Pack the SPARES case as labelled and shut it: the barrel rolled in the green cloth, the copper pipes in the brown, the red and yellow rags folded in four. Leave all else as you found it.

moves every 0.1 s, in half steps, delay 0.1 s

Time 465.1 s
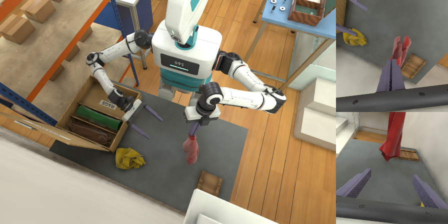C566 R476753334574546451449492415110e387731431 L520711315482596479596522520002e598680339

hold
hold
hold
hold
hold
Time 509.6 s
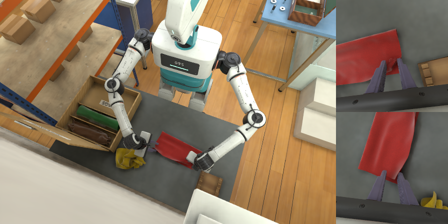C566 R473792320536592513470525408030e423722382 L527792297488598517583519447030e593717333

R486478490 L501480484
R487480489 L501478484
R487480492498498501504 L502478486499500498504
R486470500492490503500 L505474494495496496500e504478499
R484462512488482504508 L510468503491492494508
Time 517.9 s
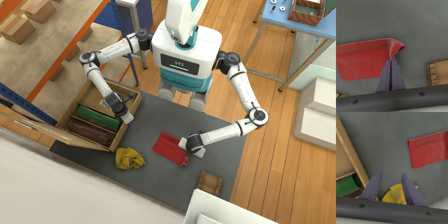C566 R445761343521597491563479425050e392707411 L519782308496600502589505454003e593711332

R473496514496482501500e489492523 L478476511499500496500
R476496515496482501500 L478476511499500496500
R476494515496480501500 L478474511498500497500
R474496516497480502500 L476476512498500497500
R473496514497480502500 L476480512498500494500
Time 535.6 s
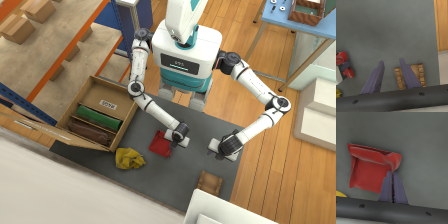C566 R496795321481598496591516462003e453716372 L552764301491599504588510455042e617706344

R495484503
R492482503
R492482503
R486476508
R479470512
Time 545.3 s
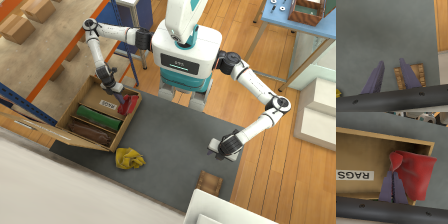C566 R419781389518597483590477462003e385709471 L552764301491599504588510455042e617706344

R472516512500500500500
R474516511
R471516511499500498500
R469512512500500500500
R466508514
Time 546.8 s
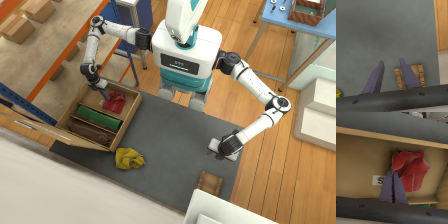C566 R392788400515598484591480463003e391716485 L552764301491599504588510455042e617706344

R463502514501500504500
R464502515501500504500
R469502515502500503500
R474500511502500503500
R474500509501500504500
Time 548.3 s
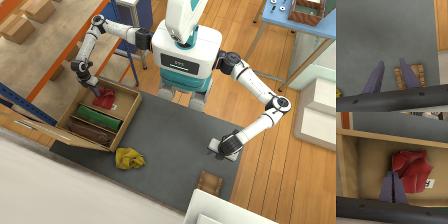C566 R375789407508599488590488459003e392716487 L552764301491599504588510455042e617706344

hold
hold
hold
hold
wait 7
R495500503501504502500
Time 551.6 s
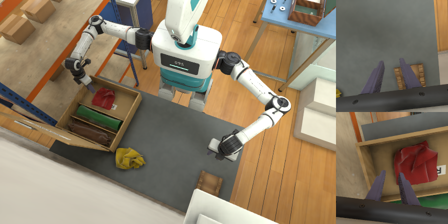C566 R367779411500600500576499435034e389713483 L552764301491599504588510455042e617706344

R516526484
R514524482501500502480
R516524484
R516524484
R515518487
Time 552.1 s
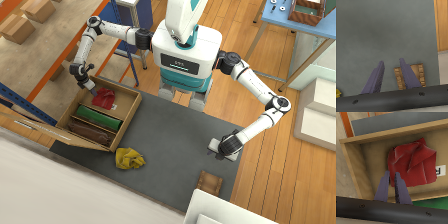C566 R371786406500600501576501435014e388711479 L552764301491599504588510455042e617706344

R516512491
R514510492
R514510492
R519506492
R521502492
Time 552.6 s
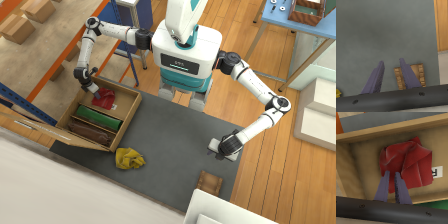C566 R375790404500600500576500435014e387711477 L552764301491599504588510455042e617706344

R521500492
R521500492
R521500492
R523498491
R521498492
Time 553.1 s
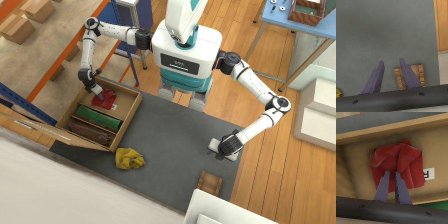C566 R381790401500600500576500435014e386710475 L552764301491599504588510455042e617706344

R521500492
R521500492
R521500492
R523500491
R523500491
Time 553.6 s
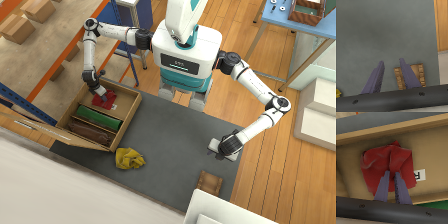C566 R387790399500600500576500435014e385709473 L552764301491599504588510455042e617706344

R521500492
R523500494
R521500492
R521500492
R523500491
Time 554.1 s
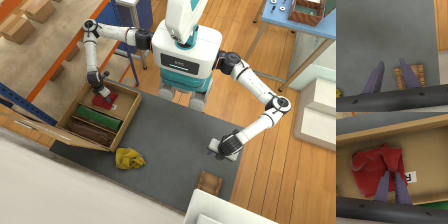C566 R393790397500600500576501435014e384709470 L552764301491599504588510455042e617706344

R523498491
R521494492
R520490493
R521486492
R521484492
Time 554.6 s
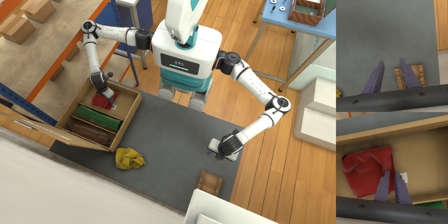C566 R399788395500600500576500435014e384708467 L552764301491599504588510455042e617706344

R517478493
R511470492
R509466491e499486491 Le498500501
R509466491
R509466491
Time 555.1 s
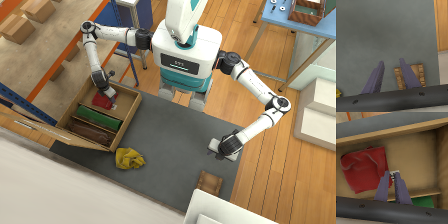C566 R403781392500600500576500435014e383706464 L552764301491599504589510455042e617706344

R509470491
R505480494
R502494499
hold
hold
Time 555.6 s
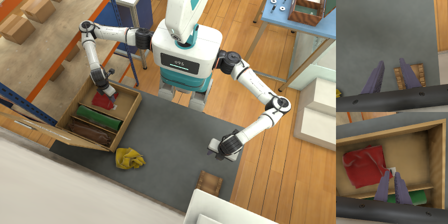C566 R405775391500600500576500435014e383704462 L552764301491599504588510455042e617706344

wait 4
R498500501500500500506
R495502503
R492504503
R491504504
R492504506
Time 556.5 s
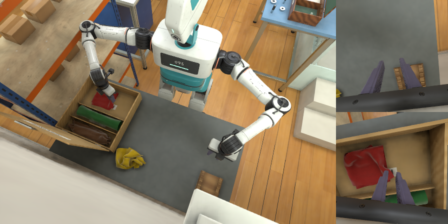C566 R404776391500600500576500435020e383705463 L552764301491599504588510455042e617706344

R492504506
R492504506
R489504505
R489504505
R492504506500500500507
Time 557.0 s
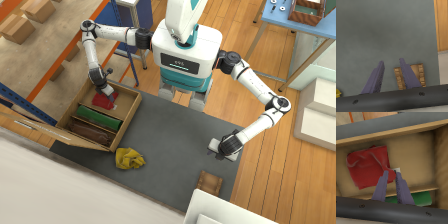C566 R401777393500600500576500435020e383705465 L552764301491599504588510455042e617706344

R492504506
R491506504
R491506504
R492504506
R492504506
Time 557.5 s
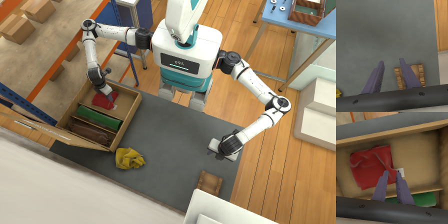C566 R399778394500600500576500435020e384706468 L552764301491599504588510455042e617706344

R489504505
R489504505
R492504506
R492504506500500500506
R492504506
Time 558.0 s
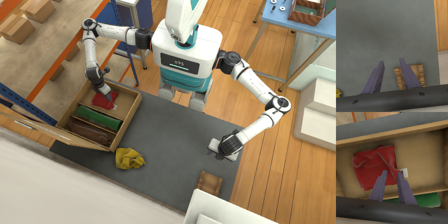C566 R396779396500600500576500435027e384707470 L552764301491599504588510455042e617706344

R491504504
R491504504
R490504507
R490504507
R491504504
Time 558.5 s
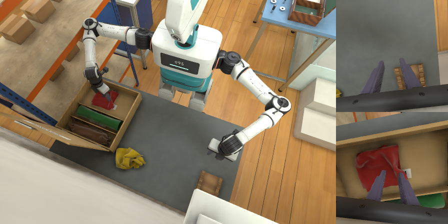C566 R394780397500600500576500435033e385708472 L552764301491599504588510455042e617706344

R491504504
R492504506
R492504506500500500507
R492504506
R491504504
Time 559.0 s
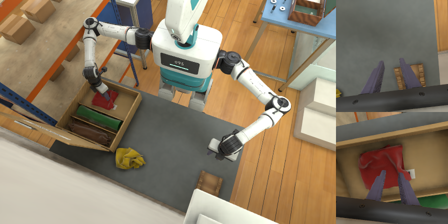C566 R391782399500600500576500435033e385708473 L552764301491599504588510455042e617706344

R489504505
R490506507
R492506506
R492504506
R491504504
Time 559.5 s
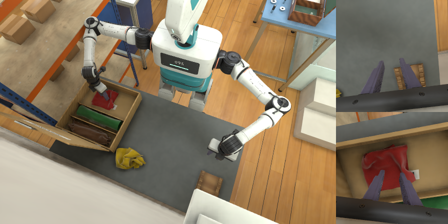C566 R389783400500600500576500435040e386709475 L552764301491599504588510455042e617706344

R491504504
R492504506
R493504505
R495508503
R497512502
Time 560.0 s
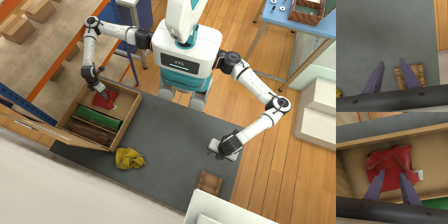C566 R387784402500600500576500435040e387709476 L552764301491599504588510455042e617706344

R498512501
R497510500
R497510500
R497510502
R497512502
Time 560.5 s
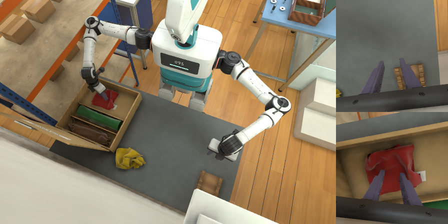C566 R386787402500600500576500435040e387709476 L552764301491599504588510455042e617706344

R498512501
R498510501
R500510503
R498512504
R498510501
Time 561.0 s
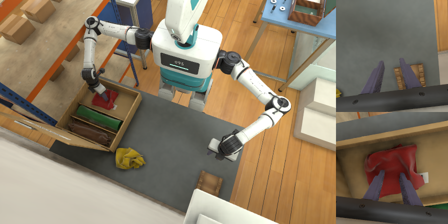C566 R385790403500600500576500435040e387709476 L552764301491599504588510455042e617706344

hold
hold
hold
R498502501
hold
R498504501498500501500
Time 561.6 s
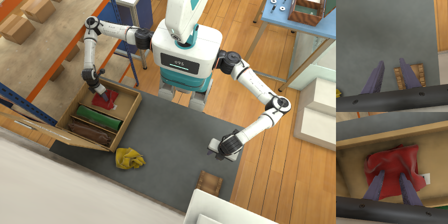C566 R385792403500600500576500435040e387709476 L552764301491599504588510455042e617706344

R500504500
hold
hold
R496500501
R491500501
R490500503
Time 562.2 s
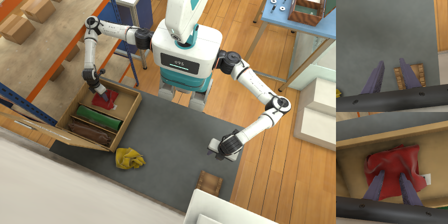C566 R384792403499600499576500435040e387709477 L552764301491599504588510455042e617706344

R491500504
R491500504
R490500503
hold
R498500501
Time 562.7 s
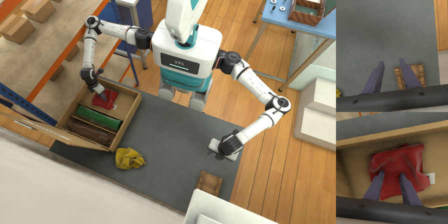C566 R382792404500600499576500435040e387709478 L552764301491599504588510455042e617706344

hold
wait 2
R500502500
R500504500
hold
R500504500
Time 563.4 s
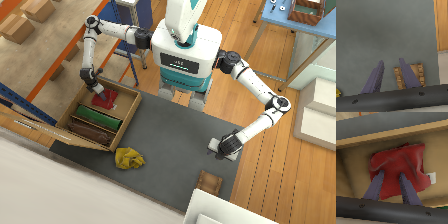C566 R382793404500600499576500435040e387709478 L552764301491599504588510455042e617706344

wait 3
R498504501
R494504502
R491504504
R489504505
R487504506
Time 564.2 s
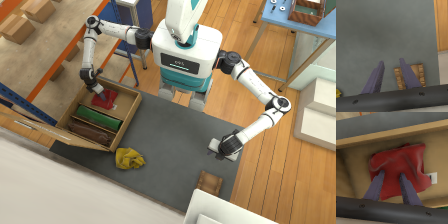C566 R380793404500600499576500435040e387709478 L552764301491599504588510455042e617706344

R487504506
R487504506
hold
hold
hold
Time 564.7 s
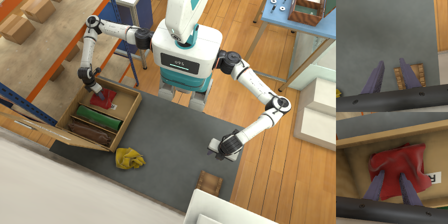C566 R378793405500600499576500435040e387709479 L552764301491599504588510455042e617706344

R495502503
R487502506
R483504507
R483502507
R483502507
R482502506
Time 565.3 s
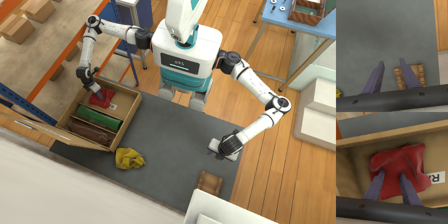C566 R375793406500600499576500435040e388709479 L552764301491599504588510455042e617706344

R482502506
R482502506
R483502507
R481502508
R485500506
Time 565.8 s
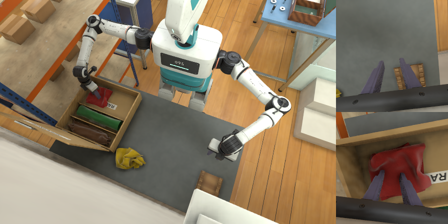C566 R371793408500600499576500435040e388710480 L552764301491599504588510455042e617706344

hold
R497502500
hold
hold
R500484500
R502468499
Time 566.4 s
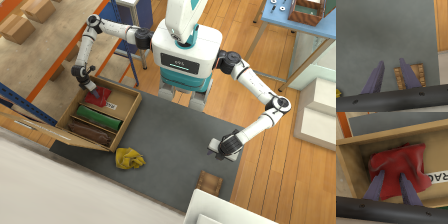C566 R369792409500600500576500435040e388709480 L552764301491599504588510455042e617706344

R503460498
R507458495 L496500501
R516452488501504502500 L470502502498492501500
R523444481502510503500 L442504504498484504500
R526440474503510505500 L430504508498480504500
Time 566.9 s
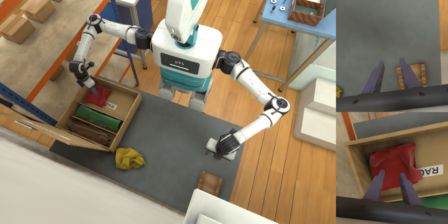C566 R371780407498600500575501433040e388709481 L547764302490599503590510458042e616706343

R528440473503510505500 L427504508498478504500
R529442475503512505500 L429504506498478504500
R530444474502512503500 L429504506498480504500
R536460465501510502500 L429504506498480504500
R539478455500510500500 L430504505498478504500
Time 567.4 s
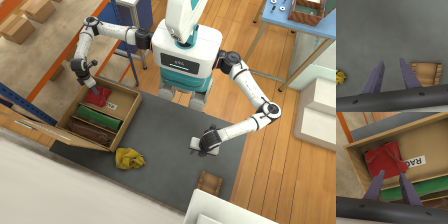C566 R379764399494600502567506426040e385707473 L528765304486599499596513477042e606707337

R542486453499510498500 L430504505496478505500
R542486453498512497500 L429504506496480505500e456496482
R542486453498512497500 L429504506498480504500e448496483
R541488451498510497500 L429504506498480504500e448500485
R540486452498510497500e499478450 L429506506499480506500e448500485
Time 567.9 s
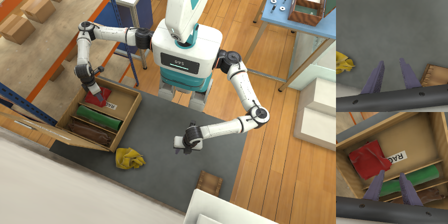C566 R391760386495600502559504419040e382703460 L508766306484599494599516496042e592707332

R542484453499512498500e499480450 L430504505497480507500
R542484453499512498500e501484446 L430502505496480505500
R542488453499512496500e503482446 L429502506498480504500
R541488454498510497500e506484449 L429504506498478504500
R541486454499510498500 L430504505496478505500
